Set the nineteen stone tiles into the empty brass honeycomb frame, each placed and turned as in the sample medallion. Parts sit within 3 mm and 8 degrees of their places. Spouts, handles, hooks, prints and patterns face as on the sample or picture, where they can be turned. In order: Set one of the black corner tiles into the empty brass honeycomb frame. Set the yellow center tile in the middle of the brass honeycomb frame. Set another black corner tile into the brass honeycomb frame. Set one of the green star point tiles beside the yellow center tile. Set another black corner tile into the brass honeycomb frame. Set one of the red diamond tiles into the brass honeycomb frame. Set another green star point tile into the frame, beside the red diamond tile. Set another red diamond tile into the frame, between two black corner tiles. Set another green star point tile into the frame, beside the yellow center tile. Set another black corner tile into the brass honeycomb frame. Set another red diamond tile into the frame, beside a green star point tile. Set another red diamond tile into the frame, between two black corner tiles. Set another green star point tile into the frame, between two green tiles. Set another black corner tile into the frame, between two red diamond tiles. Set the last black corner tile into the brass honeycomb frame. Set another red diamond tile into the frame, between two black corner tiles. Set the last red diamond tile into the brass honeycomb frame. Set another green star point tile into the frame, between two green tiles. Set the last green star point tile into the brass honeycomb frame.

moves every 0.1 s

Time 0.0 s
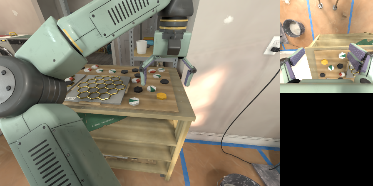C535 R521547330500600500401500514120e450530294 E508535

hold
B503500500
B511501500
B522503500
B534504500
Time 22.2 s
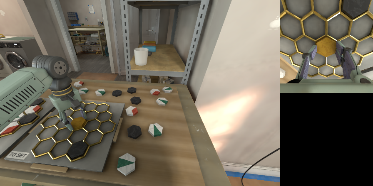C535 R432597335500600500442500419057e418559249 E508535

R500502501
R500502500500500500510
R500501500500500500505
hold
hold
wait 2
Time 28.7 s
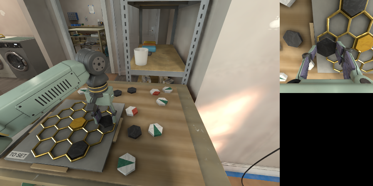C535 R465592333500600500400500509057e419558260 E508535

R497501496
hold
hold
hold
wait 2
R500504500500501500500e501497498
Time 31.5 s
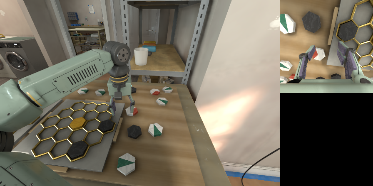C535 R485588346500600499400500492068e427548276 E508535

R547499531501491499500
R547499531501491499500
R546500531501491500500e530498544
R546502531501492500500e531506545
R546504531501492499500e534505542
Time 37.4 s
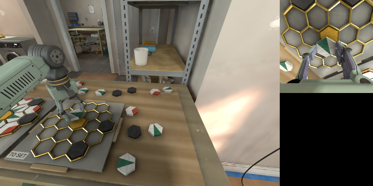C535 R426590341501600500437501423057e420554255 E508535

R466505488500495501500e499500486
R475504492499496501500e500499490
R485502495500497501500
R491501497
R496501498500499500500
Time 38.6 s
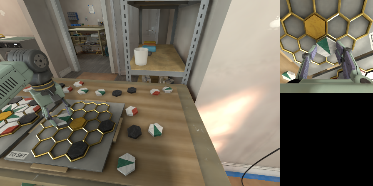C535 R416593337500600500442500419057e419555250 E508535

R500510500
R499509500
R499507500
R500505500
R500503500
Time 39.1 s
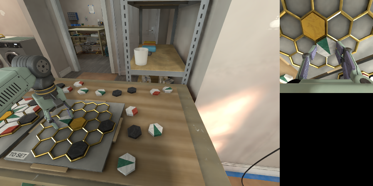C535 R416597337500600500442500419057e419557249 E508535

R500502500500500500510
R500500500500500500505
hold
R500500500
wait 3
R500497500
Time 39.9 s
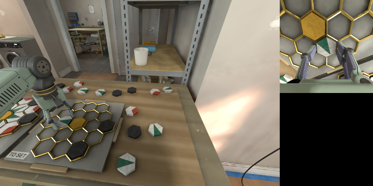C535 R415597337500600500442500419062e419557249 E508535

R501493501
R505489504
R510487509500500500506
R517486517
R524486524
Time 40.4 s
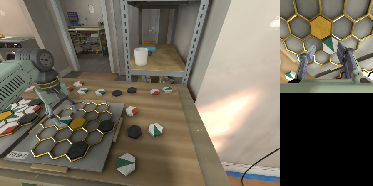C535 R418592340500600500442500419066e420554254 E508535

R532489530500499500500
R536492535
R537496537
R537499536
R537501536501499500500
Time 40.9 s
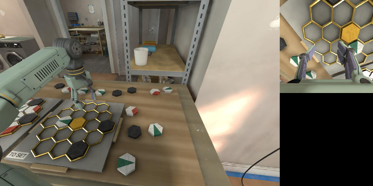C535 R438588359500600499442499418068e425550273 E508535

R538500536
R538500537
R537500536500499500500
R538500537
R537501536
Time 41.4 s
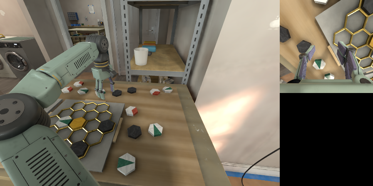C535 R456588377500600499444499417068e437549295 E508535

R538502536
R538503537501499500500
R537505536
R536507536
R531508531
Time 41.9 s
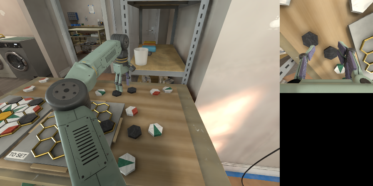C535 R478590399500600499445499417068e455551315 E508535

R526508525501499500500
R518506518
R511504512
R506502507
R503501504
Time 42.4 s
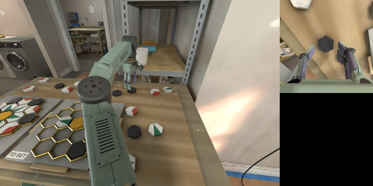C535 R487593408500600500446500416068e467554323 E508535

hold
hold
hold
hold
hold
R499507500
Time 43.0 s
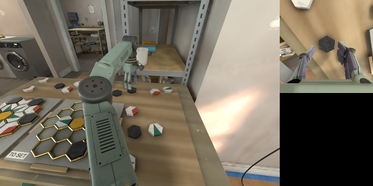C535 R488593409500600500446500416068e467554323 E508535

R498513500
R498516500
R500515500
R500511500
R500506500
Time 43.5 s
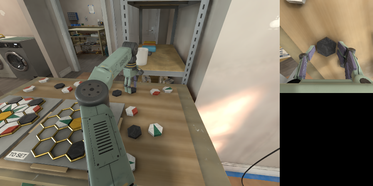C535 R487600409500600500446500416068e464557323 E508535

R500502500
hold
R500500500500500500486
hold
hold
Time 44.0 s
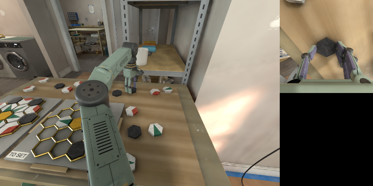C535 R487601409500600500446500416057e464557323 E508535

hold
hold
hold
R500496500500500500492
R499491499
R496486494
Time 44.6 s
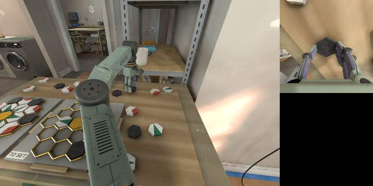C535 R487598408500600500445500416057e465557323 E508535

R492482489500501500500
R484481481
R477481472500501500500
R472485464
R468490459499501499500
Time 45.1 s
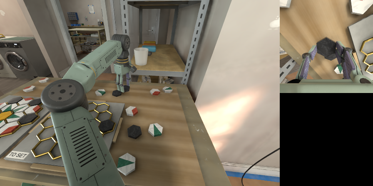C535 R476589394499600501444501417057e452551312 E508535

R466496457499501499500e461492459
R466500457499501500500
R466503457499501500500
R466505457499501500500
R471506463499501500500
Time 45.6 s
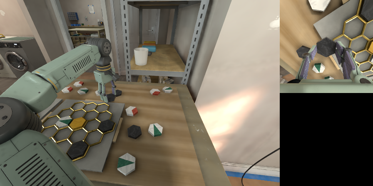C535 R460590373500600501443501418057e433549289 E508535

R476505469499501500500
R483504479
R488503486499501500500
R494502492
R497501496
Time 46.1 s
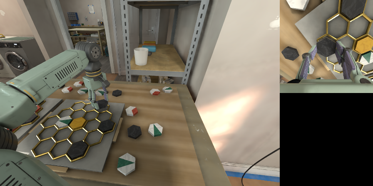C535 R451592362500600500441500419057e427550277 E508535

hold
hold
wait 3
R500504500
R499508500
R499510500
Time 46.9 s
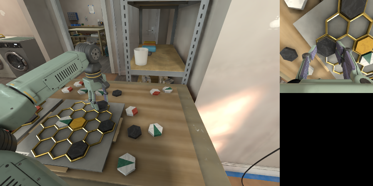C535 R451593362499600500441500419057e426551277 E508535

R500509500
R500507500
R500505500
R500503500
R500501500500500500510
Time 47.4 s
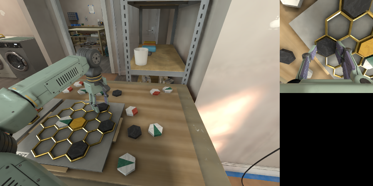C535 R451597362500600500441500419057e425553277 E508535

R500500500500500500505
hold
hold
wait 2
R500497500
R501493500
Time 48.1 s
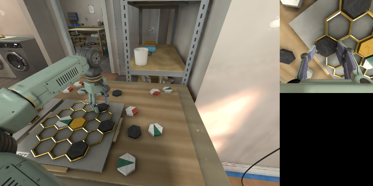C535 R451597362500600500441500419062e425553277 E508535

R506489503500498500500
R512487507500496500506
R522486513500494500500
R533486518500492500500
R541490522500492500500
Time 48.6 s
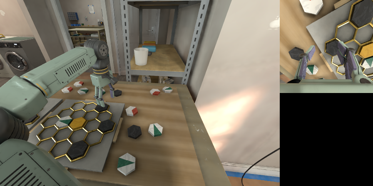C535 R460590367500600500449500414068e431548284 E508535

R547493525500492500500
R551496528501492500500
R549499527501492500500
R549500527501492499500
R548501527500492499500
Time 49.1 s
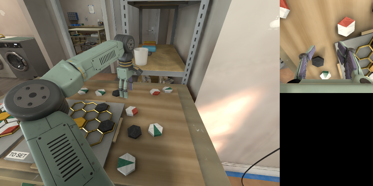C535 R484588380499600500461499408068e446546303 E508535

R550502527500492500500
R550503527501492500500
R550505528501492500500
R548507527501492500500
R543508523501492500500
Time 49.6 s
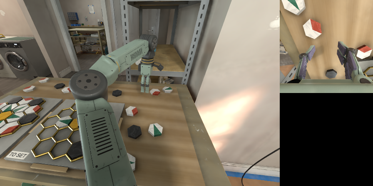C535 R513590397500600499477499403068e468547321 E508535

R534508519501492500500
R524506514501493499500
R516504509501496499500
R508502505501498500500
R504501503
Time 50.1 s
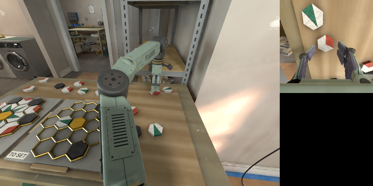C535 R525593403500600500487500401068e481550327 E508535

hold
R500500500
hold
hold
hold
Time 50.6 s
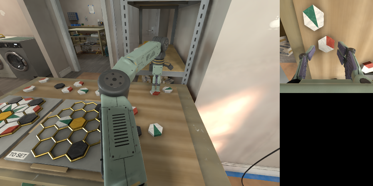C535 R525593404500600500487500401068e481550327 E508535

R500507500
R500513500
R499516500
R499514500
R500510500
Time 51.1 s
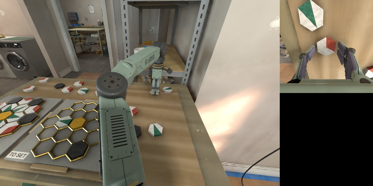C535 R525599404500600500487500401068e479553327 E508535

R501506500
hold
hold
R500500500500500500486
hold
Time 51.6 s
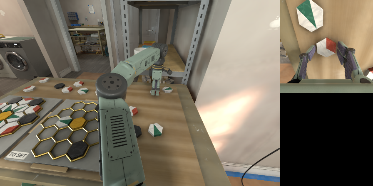C535 R525601404500600500487500401067e479553327 E508535

hold
hold
hold
hold
R500496499500500500492
R499491499
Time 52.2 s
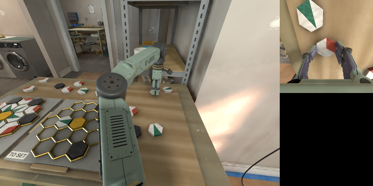C535 R525600403500600500487500401057e479553327 E508535

R496485496500501500500
R491482491500503500500
R482481483500504500500e479485486
R474481476500505500500e470483480
R469485469499505500500
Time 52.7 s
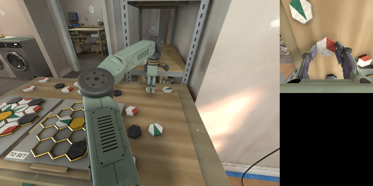C535 R517590395500600501481501402057e470546321 E508535

R465490465499505500500
R462495463499505500500e453503472
R462498463499505499500e455509472
R461500463499505500500e459506469
R462500463499505500500e463502465
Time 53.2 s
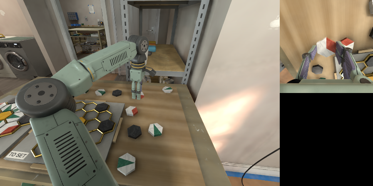C535 R499588377500600501472501404057e447546305 E508535

R462500463499505500500
R462500463499505500500
R463500463499505500500
R463500464499505500500
R462500463499505500500
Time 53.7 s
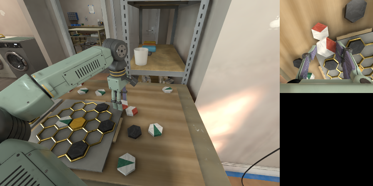C535 R477588355500600501463501407057e430549283 E508535

R461500463499505500500e480503454
R462500463499505500500e484501453
R462500463499505500500
R462500464499505500500
R461500463499505500500e490510455
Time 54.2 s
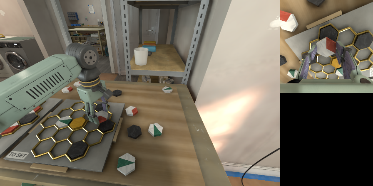C535 R456588335500600501454501411057e421552258 E508535

R461501462499505501500e494506452
R463502463499505501500e500499451
R462503463499505500500e504497449
R462504464499505500500e504503453
R468505469500505500500e505504462
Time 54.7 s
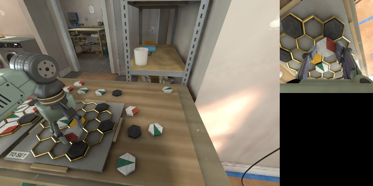C535 R438590317500600500446500416057e421554232 E508535

R474505475500505501500
R481504482
R488503488499502500500e498513492
R493502494e497511498
R496501497500501500500
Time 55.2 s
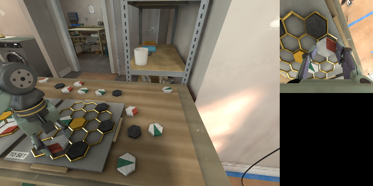C535 R429592307500600500442500419057e421560222 E508535

hold
hold
hold
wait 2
R501504500e498506501
R502508499e496513502
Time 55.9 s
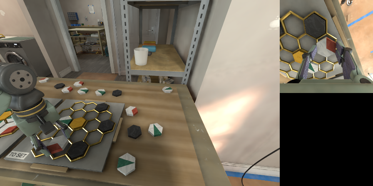C535 R429593307500600500441500419057e421561222 E508535

R502510499
R501509500
R500507500
R500505500
hold
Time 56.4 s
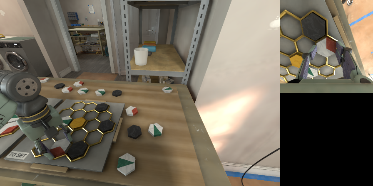C535 R429597307500600500441500419057e420565222 E508535

R500501500500500500510
R500500500500500500505
R500500500
hold
hold
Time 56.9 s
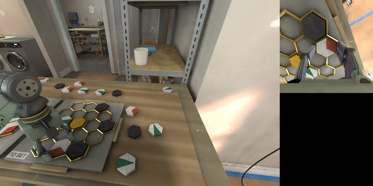C535 R429597307500600500441500419067e420565222 E508535

hold
hold
hold
R500497500
R501494501
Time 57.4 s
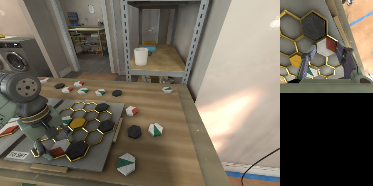C535 R429597307500600500441500419062e420565222 E508535

R505489504500501500500e503485503
R511487509500503500506e506474505
R520486516500505500500e504475515
R528486524500506500500e500481527
R535489531500506500500e498484537
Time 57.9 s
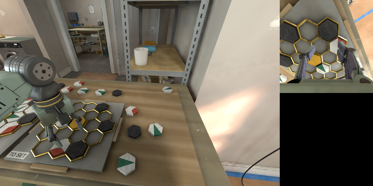C535 R439589316500600500436500424068e421555229 E508535

R540493534500505500500e500484542
R542497536500505500500
R543499537500506500500
R543500537501506499500
R543500537501506499500e504504554
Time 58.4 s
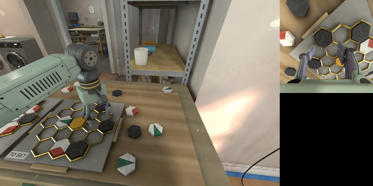C535 R462588335500600500428500431068e423547254 E508535

R542500536501505500500e507506555
R542501536501505500500
R543500537500506500500
R543500537500506499500
R543500537501506499500
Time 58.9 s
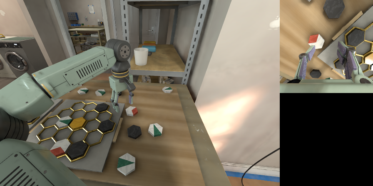C535 R484588355500600499421499438068e430547282 E508535

R543500537501506500500
R542500536501506500500
R542500536501506500500
R542500537501506500500
R542500537501505500500
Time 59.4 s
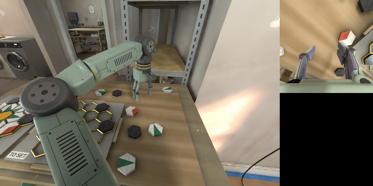C535 R507588375499600499415499448068e448546306 E508535

R542500537501505499500
R541501537501506499500
R542502538501506500500
R542504537501506500500
R542505537501506500500
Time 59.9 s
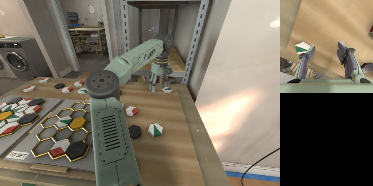C535 R530589395500600499410499457068e474549324 E508535

R540507536502505500500
R535508532502505500500
R528508526501506500500e551506508
R519505519501505500500
R512503513
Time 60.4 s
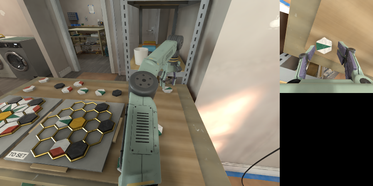C535 R546592409500600499406500465068e503553332 E508535

R506502508501501500500
R503502505
hold
hold
hold
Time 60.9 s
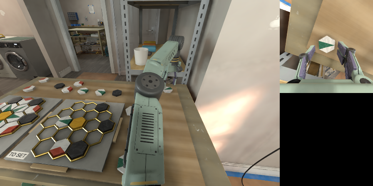C535 R547593410500600500406500466068e508555332 E508535

hold
hold
R499506501
R499512501
R498516501
R499514501
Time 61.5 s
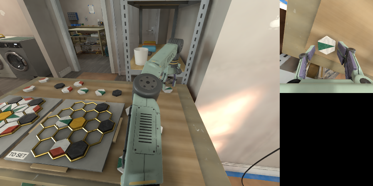C535 R547597411500600500406500466068e506556333 E508535

R499510500
R500506500
hold
R500501500
R500500500500501500486
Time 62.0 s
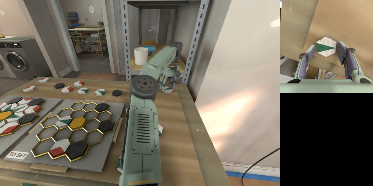C535 R547600411500600500406500466068e504557333 E508535

R500500500
hold
hold
hold
hold
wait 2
